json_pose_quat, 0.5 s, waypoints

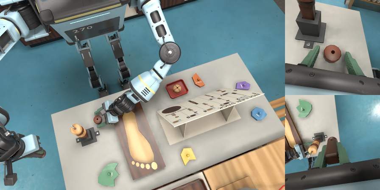R 617 -325 339, -1 0 -100, 8 -100 0, 25. L 474 -129 24, -6 -76 -64, -100 8 0, 66. Base. Camera 804 3 1052, -35 12 -93, 34 94 0
{"right": {"position": [0.617, -0.325, 0.339], "rotation": [0.001, 0.999, 0.038, -0.003], "gripper": 0.025}, "left": {"position": [0.474, -0.129, 0.024], "rotation": [0.310, 0.614, -0.666, 0.288], "gripper": 0.066}, "base": [0.000, 0.000, 0.000]}

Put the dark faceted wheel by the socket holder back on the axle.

{"right": {"position": [0.616, -0.325, 0.339], "gripper": 0.015}, "left": {"position": [0.473, -0.134, 0.019], "rotation": [0.309, 0.614, -0.666, 0.289], "gripper": 0.026}}
